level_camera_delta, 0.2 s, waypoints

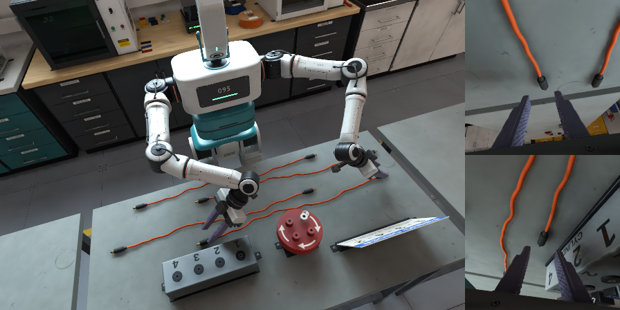R -163 887 396, -60 75 -29, 44 0 -90, 44. L 509 890 632, 72 68 16, -23 1 97, 44. Base. Camera 951, -7 76 65, 100 9 0

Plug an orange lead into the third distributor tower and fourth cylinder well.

R496510498 L504510502501501500500
